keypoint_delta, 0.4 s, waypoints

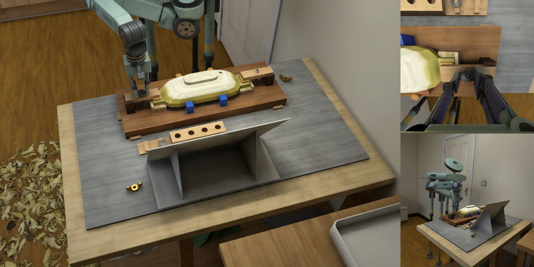R -204 984 1004, 0 100 0, -96 0 -28, 28. Base. Camera 1120, 1 78 63, 100 -1 0

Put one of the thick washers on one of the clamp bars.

R500508500495499498504499501
